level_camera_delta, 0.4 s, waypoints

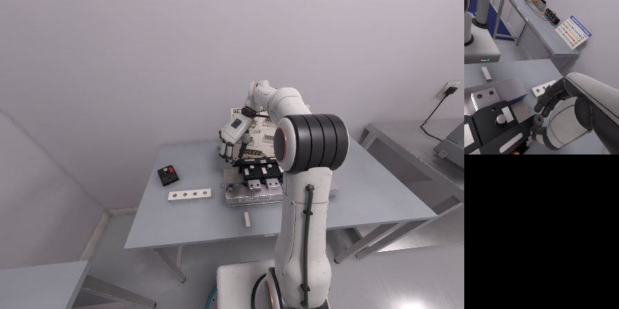R 18 501 534, 1 100 1, -80 1 -60, 29, tips 21 41 177, 34 92 178, 9 92 178, -14 57 94, -30 55 85. Base. Head -6 42. Camera 1457, 0 67 74, 100 0 0

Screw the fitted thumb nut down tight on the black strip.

R500501500500500500489t500506500i500496500m500494500r500500500l500500499 B500500500
